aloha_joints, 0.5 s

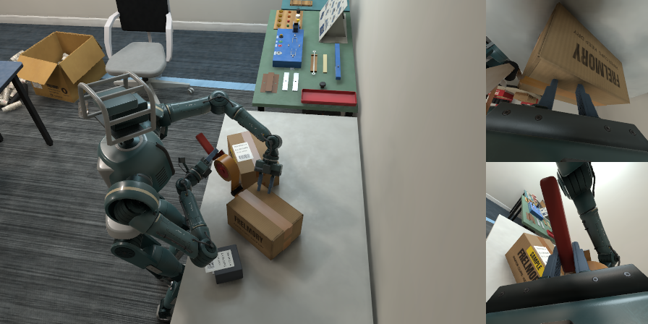R joints 49 17 -96 128 -44 -56 -156, 315 152 269, 60 79 11, 36 -40 84, 22. L joints 90 22 -108 65 -39 64 95, 522 21 161, -24 -61 -76, 93 -36 0, 36. Torso joints 392. Base. Camera 445 -1048 1496, 0 68 -73, 100 -3 -4
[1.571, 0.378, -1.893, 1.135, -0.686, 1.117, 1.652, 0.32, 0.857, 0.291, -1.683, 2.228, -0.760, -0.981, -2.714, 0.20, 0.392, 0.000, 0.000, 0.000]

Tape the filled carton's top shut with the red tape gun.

[1.556, 0.369, -1.903, 1.140, -0.697, 1.095, 1.653, 0.33, 0.862, 0.365, -1.677, 2.220, -0.796, -0.915, -2.664, 0.00, 0.392, 0.000, 0.000, 0.000]
